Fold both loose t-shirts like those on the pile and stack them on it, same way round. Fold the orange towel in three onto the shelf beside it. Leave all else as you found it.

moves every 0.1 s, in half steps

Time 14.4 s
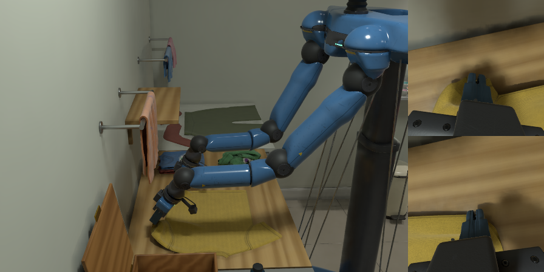C522 R468716634453589498497500600003e571660659 L454709569449584521537499593003e562649561

R512484500500500504500 L525464499501486502500
R513482502500500504500 L531462500501486502500
R517482501500500504500 L535464500499484503500
R520482502500500504500 L539466500499484503500
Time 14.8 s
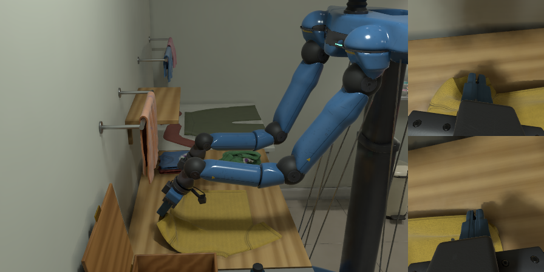C522 R471712634450587498497500600003e576662660 L462701569446583515526500597003e572657563

R520484502500500504500 L545468501501484502500
R522486501500500504500 L549470501501482502500
R524488502499500505500 L554476500501482502500
R526488501500500507500 L558480500501482502500
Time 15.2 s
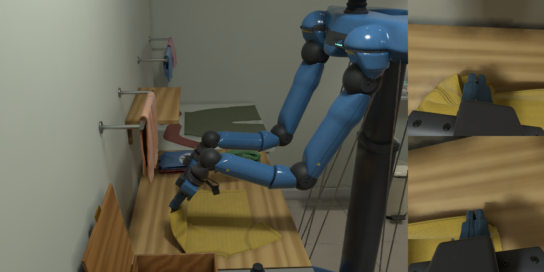C522 R476709634447585498497500600003e582665661 L473694569443582508513499599003e583663564

R527492502501500506500 L561484501499482503500
R527494502500500504500 L563490500499482503500
R527496502499500505500 L563496500499482503500
R527498502500500504500 L558500500501482502500
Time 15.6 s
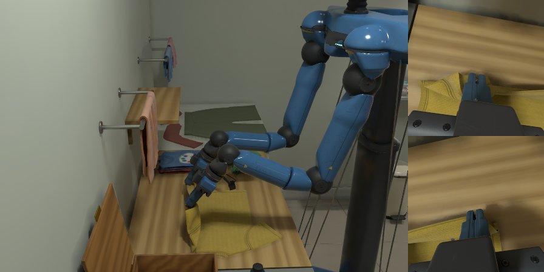C522 R483708635443582498497500600003e589668663 L487692569441581500499500600003e597668566

R517500501 L535502500501488502500
L512502500
R500500500500500500500
L497500499
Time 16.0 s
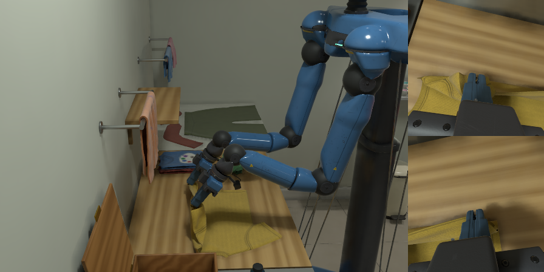C522 R484707635443582498497500600003e592668664 L490693569440580498496499600003e601669566

hold
R500500500
hold
hold
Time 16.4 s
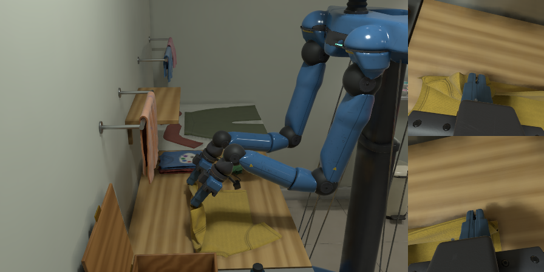C522 R484708635443582498497500600003e592668664 L490693569440580498496499600003e601669566

hold
hold
hold
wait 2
R513500502499500503500 L526506501500492500500
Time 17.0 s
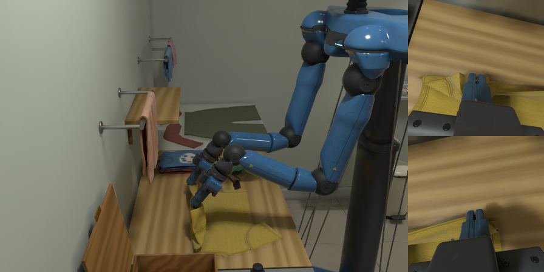C522 R484708635443582498497500600003e592668664 L490693569440580498496499600003e601669566

R523504503499500505500 L551512500498484501500
R527506502500500507500 L558516500499482503500
R524506502501500506500 L557520501499482503500
R522508501500500504500 L549526501499482503500
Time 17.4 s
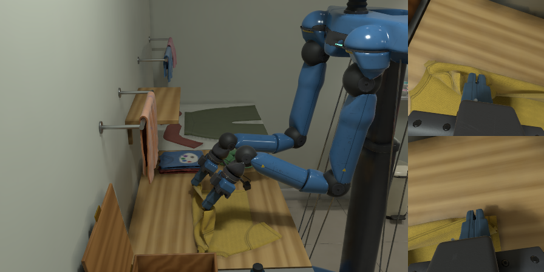C522 R489709635440580498497500600003e598670666 L502696569440579490483500599003e613671566

R517510501500500504500 L541528499499484503500
R515514502500500504500 L537532499498484501500
R514514501500500504500 L532532499500484500500
R512514500500500504500 L528532500501486502500
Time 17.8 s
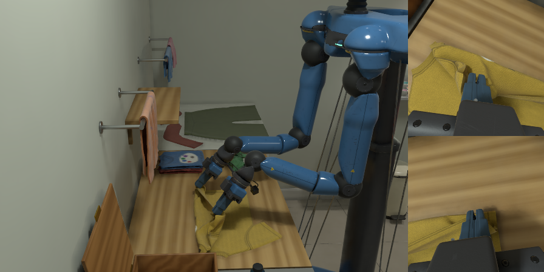C522 R493712636437578498497500600003e603671668 L510703569441579482471500596003e622671565

R510512501500500504500 L523534500499486503500
R508514502500500504500 L519534500498486501500
R507514500 L513532499498488501500
R504514500499500503500 L509530499499488503500
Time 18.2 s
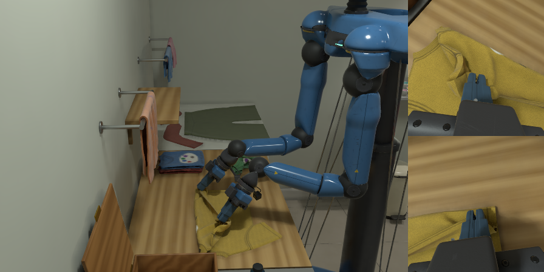C522 R494714636435576498497500600003e606671669 L514710569442578477463500593003e626671564

R503512501 L506528499501490502500
R503510501499500503500 L504526500500492500500
R500508500 L504522500498492501500
R500506500501500502500
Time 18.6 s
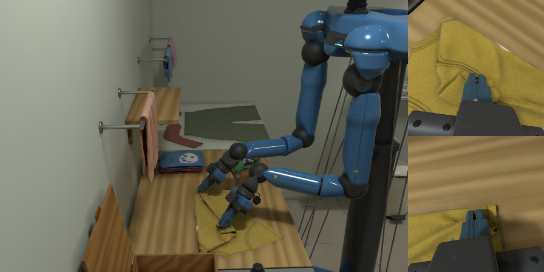C522 R495717636433574498497500600003e607671669 L515716569442577472456500590003e626671563

L502502499500498500500
L500500500
hold
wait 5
R500494500 L497492499
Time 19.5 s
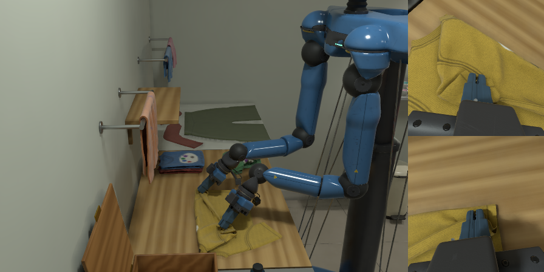C522 R495717636433574498497500600003e607671670 L515717569443577471455500589003e626671563

R498490501 L495482499500502500500
R497488502 L493476500500504500500
R494486501 L490474499500504500500
R493486500 L486470499500506500500
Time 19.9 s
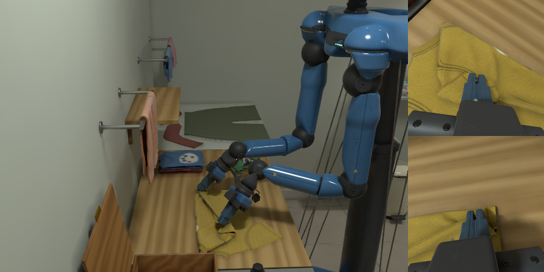C522 R494715636433574498497500600003e607671669 L514712569442577473457500590003e625671564

R491484501 L484470500500506500500
R489484502 L481468500500506500500
R489484502 L478470499500508500500
R487484501 L476472498500508500500
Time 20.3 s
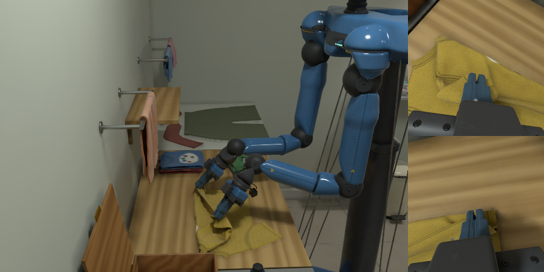C522 R492712636433574498497500600003e605671669 L509705569440577476463500593003e621671565

R487486501 L472474500500508500500
R484490500 L465478500500508500500
R481492500 L455480499500510500500
R476492498 L448482499500510500500
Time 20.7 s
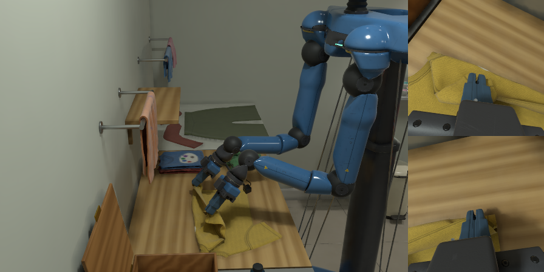C522 R488709636433574498497500600003e602670667 L501700569439577481469499595003e614671566

R471494499 L443484499500510500500
R471494499 L448486499500512500500
R477496500 L458490500500510500500
R484496500 L477498500499504503500
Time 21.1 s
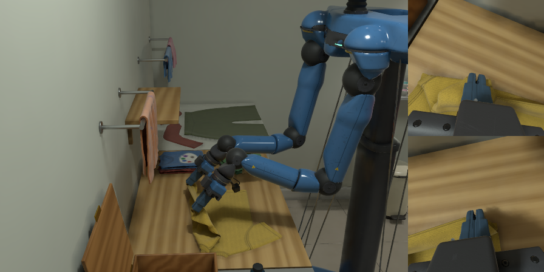C522 R482708636433574498497500600003e596669666 L490698569438577485477500597003e604670567

R491500501 L496506500
R500506500499500503500 L512524500499494503500
R507514500 L519538500498490504500
R510518501499498503500 L522542501498490504500
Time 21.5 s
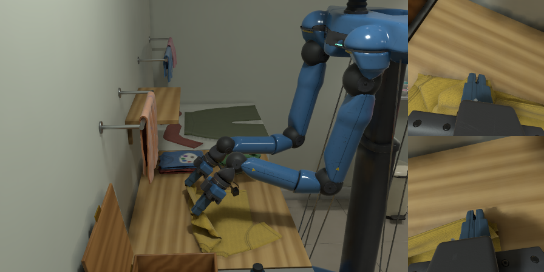C522 R482709636432574498497500600003e596669666 L491701569437576483474500597003e606670567

R510518501499498503500 L521538499500490504500
R510518501500500504500 L519532500500488504500
R507514500 L517528501499488503500
R506510499499500503500 L514524501499490503500
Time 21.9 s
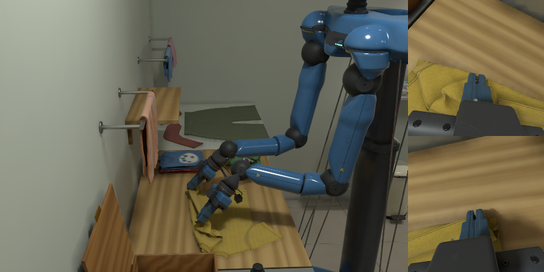C522 R484714636430572498496500600003e599670667 L495710569436574477465500594003e611671567

R506510499499500503500 L513522499499492503500
R505510501 L512518500498494501500
R504508502501500502500 L512514500498494501500
R503504501
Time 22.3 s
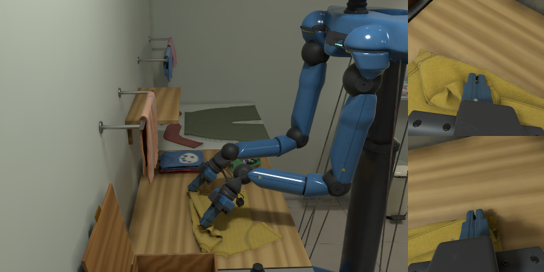C522 R485716636429571498497500600003e600670667 L498714569437572473460500592003e613671567

hold
hold
R497496499 L497490499500502500500
R496492500 L495480499500504500500
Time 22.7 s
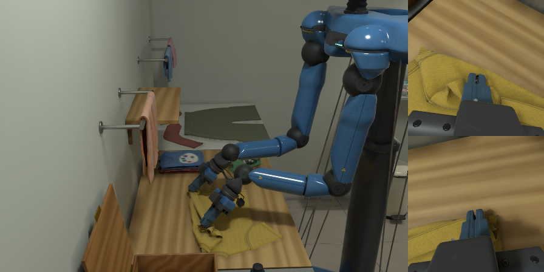C522 R485716636429571498496500600003e600670667 L498714569436572473460500592003e613671567

R496488500 L492472498501506497500
R495488499 L488466500501506497500
R493488500 L485462498501508497500
R491486501 L482462497501510497500
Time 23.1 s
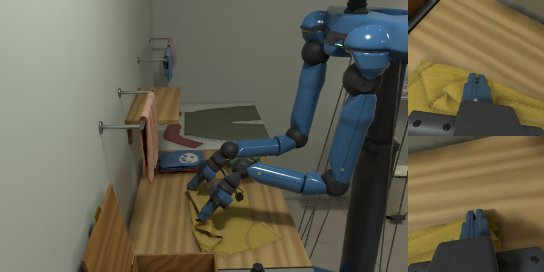C522 R483713636429571498496500600003e599670667 L495707568436573477465500594003e611671567

R488486500 L477462497502510499500
R488488500 L475462497502512499500
R486490499 L470462497501514497500
R484490500 L466462497501516497500
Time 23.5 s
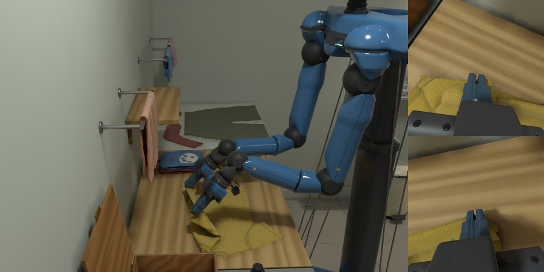C522 R481710636429571498496500600003e597670666 L490698568436575483474499597003e605670567

R484492500 L461466498500516496500
R484494500 L457470495500516496500
R483494499 L458478497501516497500
R486498499 L461488498502514499500
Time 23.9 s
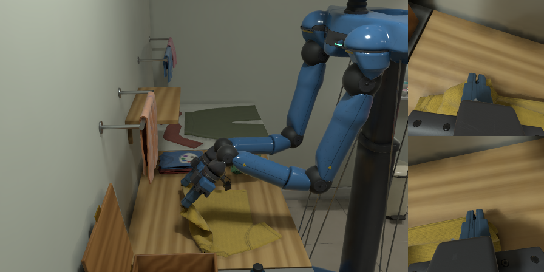C522 R477709636429571498496500600003e593669665 L481692567436577492487500599003e595667567

R488500500 L464498498500512500500
R488500500 L468504498500510500500
R488500500 L474510499500510500500
R491502501 L479510501500508500500
